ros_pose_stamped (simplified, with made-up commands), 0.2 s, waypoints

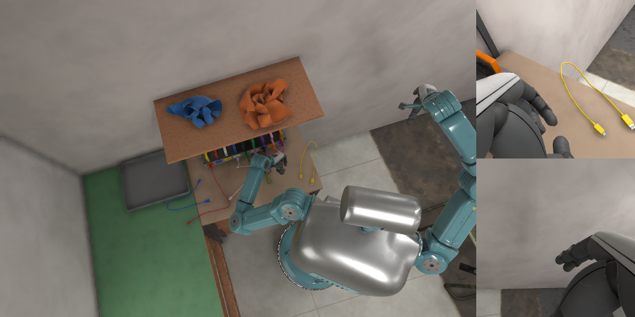R 472 -23 654, 0 0 -100, 100 0 0, 96, tips 15 -12 123, 21 106 124, 4 106 125. L 267 337 141, -18 -51 -84, -96 -10 26, 8, tips 18 -30 107, 18 -63 108, 7 -43 74. Base. Camera -202 248 1653, 27 21 -94, 39 -92 -9
right_pose: {position: {x: 0.4723, y: -0.0229, z: 0.6538}, orientation: {x: -0.707, y: -0.707, z: 0.002, w: 0.000}}
right_gripper: {position: 0.0960}
right_thumb: {thumb_x: 0.0150, thumb_y: -0.0120, thumb_z: 0.1231}
right_index: {index_x: 0.0212, index_y: 0.1056, index_z: 0.1243}
right_middle: {middle_x: 0.0040, middle_y: 0.1063, middle_z: 0.1253}
left_pose: {position: {x: 0.2665, y: 0.3370, z: 0.1406}, orientation: {x: 0.733, y: -0.619, z: 0.101, w: 0.264}}
left_gripper: {position: 0.0082}
left_thumb: {thumb_x: 0.0176, thumb_y: -0.0302, thumb_z: 0.1066}
left_index: {index_x: 0.0176, index_y: -0.0634, index_z: 0.1080}
left_middle: {middle_x: 0.0066, middle_y: -0.0434, middle_z: 0.0743}
base: {forward: 0.0000, left: 0.0000, turn_left: 0.000}

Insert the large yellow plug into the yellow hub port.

right_pose: {position: {x: 0.4724, y: -0.0228, z: 0.6539}, orientation: {x: -0.707, y: -0.707, z: 0.002, w: 0.000}}
left_pose: {position: {x: 0.2787, y: 0.3067, z: 0.1354}, orientation: {x: 0.634, y: -0.725, z: 0.097, w: 0.251}}
left_gripper: {position: 0.0083}
left_thumb: {thumb_x: 0.0179, thumb_y: -0.0307, thumb_z: 0.1069}
left_index: {index_x: 0.0174, index_y: -0.0634, index_z: 0.1082}
left_middle: {middle_x: 0.0066, middle_y: -0.0435, middle_z: 0.0745}
base: {forward: 0.0002, left: 0.0001, turn_left: 0.000}
